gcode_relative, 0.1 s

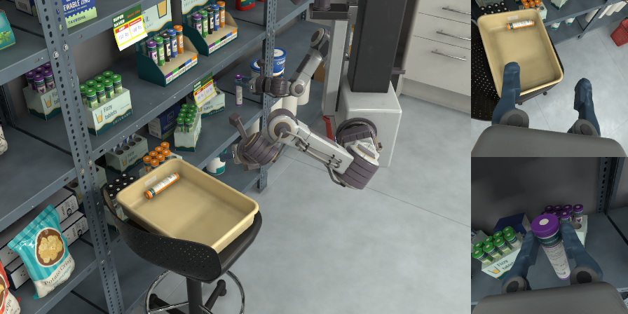R 397 -467 737, 86 -49 -16, -50 -87 0, 26. L 372 334 982, 30 -70 -64, -93 -37 -3, 72. Base. Camera 339 1414 1815, 3 -79 -62, -100 -4 0

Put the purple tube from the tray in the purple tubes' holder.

T1 G91 G1 X9.0 Y-20.0 Z-1.8 A-1.3 B-2.9 C0.9 S0.0
